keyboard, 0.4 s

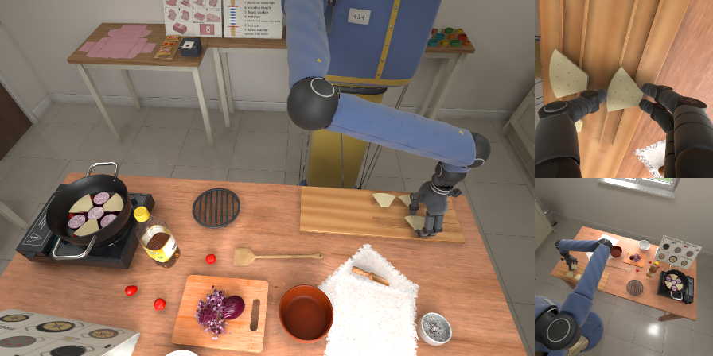R 496 928 570, 0 100 -1, 11 -1 -99, 55, tips 0 -40 176, 15 39 178, -15 38 178. Base. Camera 970, -2 77 64, 100 3 0

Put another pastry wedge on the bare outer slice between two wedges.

> a42 r43 w5 x16
